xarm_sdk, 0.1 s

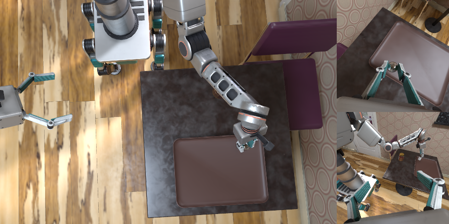R 525 -85 380, -24 80 -56, 88 42 23, 144. L 724 533 120, 42 15 -89, 34 -94 0, 32. Camera 664 234 1125, -9 0 -100, 6 100 -1
right.set_servo_cartesian([524.9, -84.7, 380.5, 157.6, -53.1, 133.9])
right.set_gripper_position(849)
left.set_servo_cartesian([724.2, 532.6, 120.4, 179.8, -26.7, 20.1])
left.set_gripper_position(191)

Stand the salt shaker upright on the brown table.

right.set_servo_cartesian([525.0, -84.7, 380.3, 157.6, -53.1, 133.9])
right.set_gripper_position(850)
left.set_servo_cartesian([723.1, 532.2, 126.7, 179.9, -26.6, 20.1])
left.set_gripper_position(110)
